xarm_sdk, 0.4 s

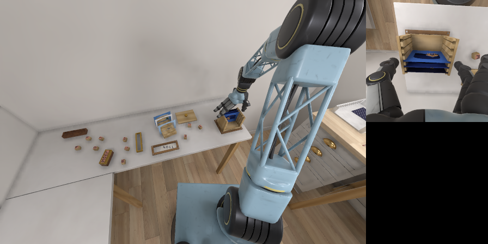R 671 -127 146, -3 0 -100, -27 96 0, 142, tips 0 -84 176, 30 124 157, 0 82 178, -30 121 160. Camera 16 205 824, 63 2 -78, 3 -100 0
arm.set_servo_cartesian([670.9, -127.3, 145.6, 179.8, -1.5, -164.0])
arm.set_gripper_position(793)
arm.move_thumb(0.0, -83.7, 176.2)
arm.move_index(30.3, 124.3, 157.2)
arm.move_middle(0.0, 81.6, 178.4)
arm.move_ring(-30.3, 120.8, 160.4)

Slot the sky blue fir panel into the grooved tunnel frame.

arm.set_servo_cartesian([671.2, -87.6, 182.6, 179.8, -1.4, -163.1])
arm.set_gripper_position(791)
arm.move_thumb(0.0, -83.6, 176.3)
arm.move_index(30.3, 124.7, 157.5)
arm.move_middle(0.0, 81.5, 178.5)
arm.move_ring(-30.3, 123.9, 157.4)
